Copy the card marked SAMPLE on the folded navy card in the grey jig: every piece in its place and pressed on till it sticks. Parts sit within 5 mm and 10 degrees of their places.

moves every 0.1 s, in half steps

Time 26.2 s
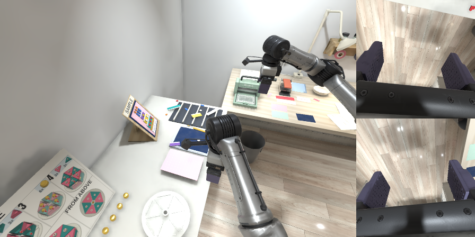C542 R596613425500600500535500594094e668603435 L528631331500600500535500594094e553618261

hold
R500498500 L500496500
R500490500e500490500 L500490500e500490500
R500478500e500476500 L500478500e500478500
R500466500e500464500 L500466500e500466500
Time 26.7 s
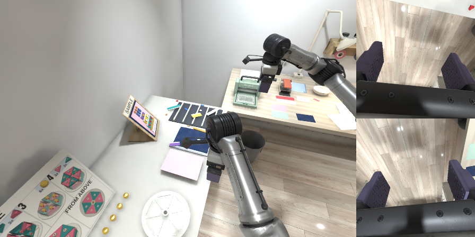C542 R596611425500600500535500594094e668601435 L528629331500600500535500594094e553616261

R500456500e500460500 L500456500e500458500
R500448500e498454499 L500448500e502450501
R500448500e497454497 L500448500e500452503
R499458502e498460499 L499458502e502460501
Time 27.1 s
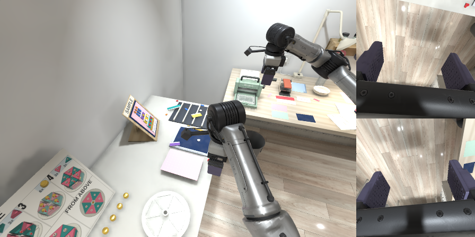C542 R596601425500600500535500594094e668592435 L528618331500600500535500594094e553606261

R500464500e500464500 L500466500e500464500
R500464500e500464500 L500466500e500464500
R500464500e500464500 L500464500e500464500
R500466500e502466501 L500466500e500466500
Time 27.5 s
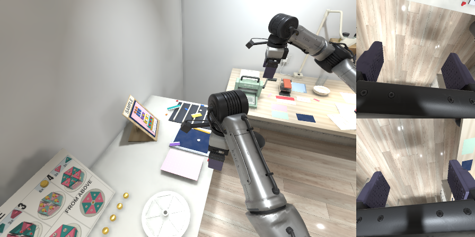C542 R596593425500600500535500594094e668585435 L528611331500600500535500594094e553599261

R500462500e500462500 L500460500e500462500
R500464500e500462500 L500464500e500462500
R500462500e500462500 L500462500e500462500
R500464500e500464500 L500464500e500464500
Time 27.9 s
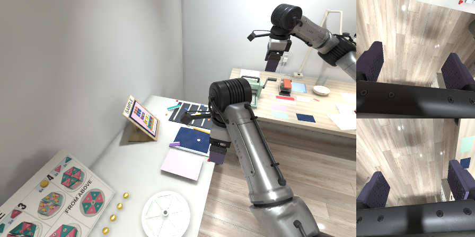C542 R596586425500600500535500594094e668577435 L528604331500600500535500594094e553591261

R500464500e500464500 L500464500e500464500
R500464500e500464500 L500466500e500464500
R500464500e500464500 L500464500e500464500
R500464500e500464500 L500464500e500464500
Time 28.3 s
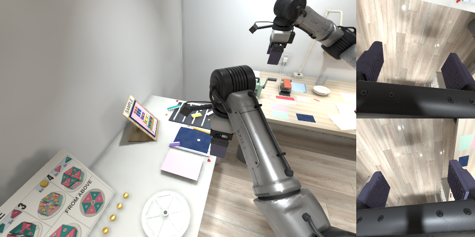C542 R596578425500600500535500594094e668569435 L528596331500600500535500594094e553584261

R500466500e500464500 L500464500e500466500
R500464500e500464500 L500464500e500464500
R500462500e500464500 L500462500e500464500
R500464500e500464500 L500464500e500464500
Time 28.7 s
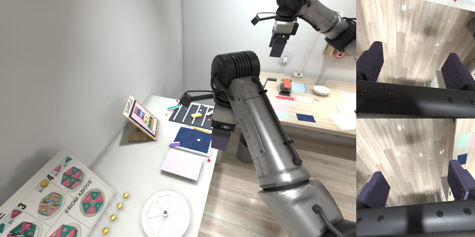C542 R596571425500600500535500594094e668562435 L528588331500600500535500594094e553576261

R500466500e500466500 L500466500e498466499
R500464500e500464500 L500466500e498464499
R500464500e502462501 L500464500e498462499
R500472500e503462503 L500470500e498466496
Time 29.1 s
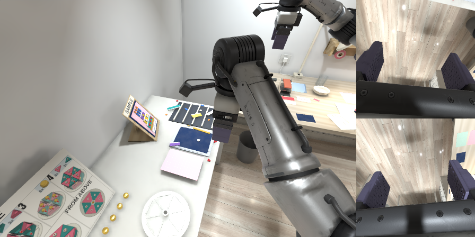C542 R596563425500600500535500594094e668554435 L528581331500600500535500594094e553569261

R500482500e504474501 L500482500e497478497
hold
hold
hold
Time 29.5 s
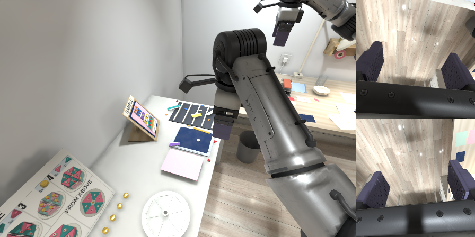C542 R596561425500600500535500594094e669551435 L528579331500600500535500594094e553566261

R500498500
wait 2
R498500499
R495504493496504502500
R492508488492506504500
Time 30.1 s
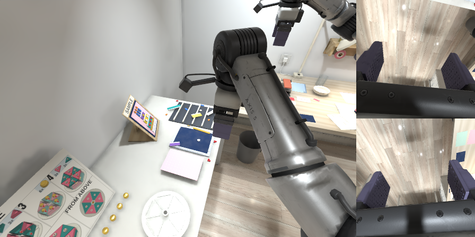C542 R595561424499600499536501593094e668551435 L528579331500600500535500594094e553566261

R489510481491508505500
R484512475488512506500
R481514467484516507500
R479518460478520508500e502504501
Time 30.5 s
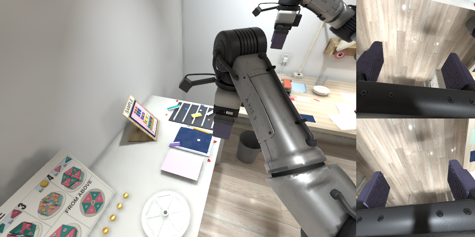C542 R592564419495599491543510590094e668553435 L528579331500600500535500594094e553566261

R478518454474522507500e506506502
R477518448469526506500e506506502
R474516440463530504500e499508502
R473514435458536502500e500512503
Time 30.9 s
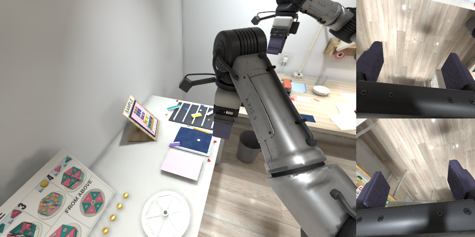C542 R588568409487595472557530576094e668554436 L528579331500600500535500594094e553566261

R473512432453540498500e500514503
R474508427448542494500e503512503
R473504425443546488500
R475496423438550481500
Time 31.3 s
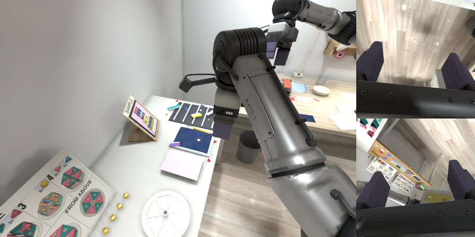C542 R582569394478581445577548541094e668557436 L528579331500600500535500594094e553566261

R475492426433552475500
R474486430429554466500e503514503
R470482438423556459500e503514503
R471478446419554450500e503516503
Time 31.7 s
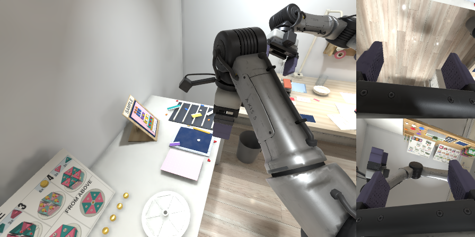C542 R576567379468554422593535486094e668560437 L528579331500600500535500594094e553566261

R470478458417554444500e503518503
R465480467415554437500
R462486480411554431500
R459492493408552426500
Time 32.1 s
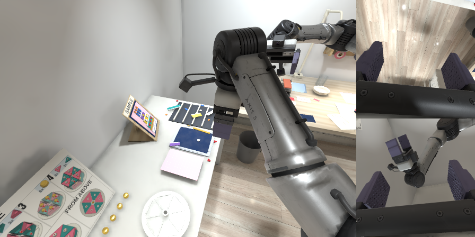C542 R569563372452521415581473448094e669564437 L528579331500600500535500594094e553566261

R458502505405550421500
R457514515403550420500
R460530524404548418500
R465546531403548417500
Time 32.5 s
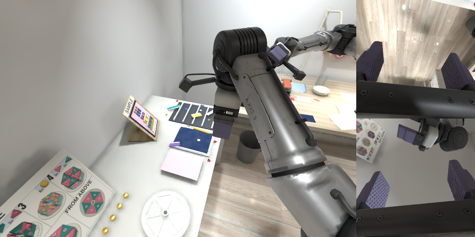C542 R561566375429501430528409471094e670568438 L528579331500600500535500594094e553566261

R469562532403550417500
R477582525406550416500
R489594517413550420500
R502604510422550422500e494514501
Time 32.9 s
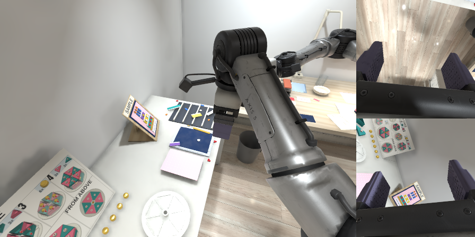C542 R556581380411510457472411536094e670572438 L528579331500600500535500594094e553566261

R519614505432550422500e491508498
R533618501438550424500e491508498
R549622496445550425500
R562616493452552426500
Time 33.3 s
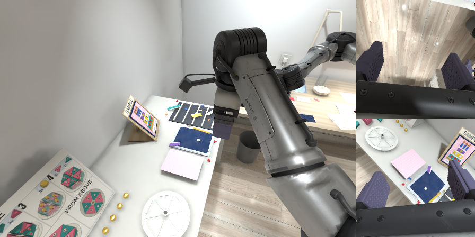C542 R562605380413544477458460581094e669575437 L528579331500600500535500594094e553566261

R574610490461550427500
R582600487468548431500
R589590485475544436500
R594576486480542438500
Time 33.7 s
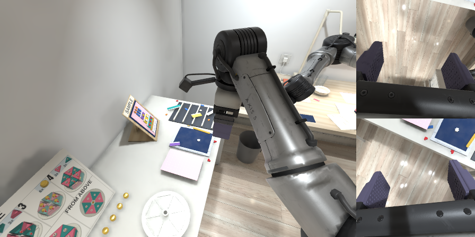C542 R579626378438577488480499598094e668578437 L528579331500600500535500594094e553566261

R595566487488540442500
R591554489491534447500
R586542489495530452500
R582532491499526456500
